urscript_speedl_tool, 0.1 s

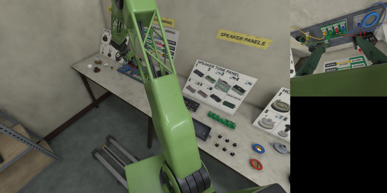R -123 575 928, 25 91 34, -79 0 61, 104. Base. Camera 785, 0 74 68, 100 0 0

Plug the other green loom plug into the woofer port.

halt
